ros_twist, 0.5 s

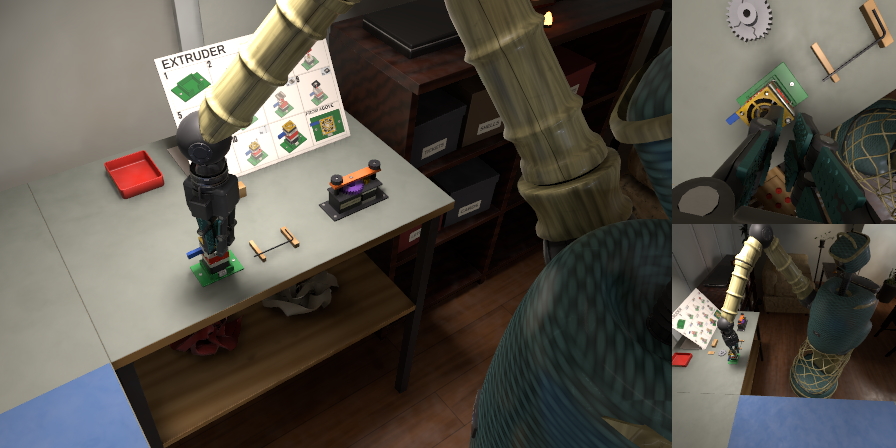R 690 -271 102, 1 0 -100, -100 9 -1, 14. Base. Camera 293 447 895, 17 -71 -68, -97 -26 2

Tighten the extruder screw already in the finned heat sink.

twist: {linear: {x: -0.029, y: -0.016, z: 0.002}, angular: {x: -0.01, y: 0.01, z: 2.20}}
gripper: {position: 0.014}
cmd_vel: {linear: {x: 0.000, y: 0.000}, angular: {z: 0.000}}
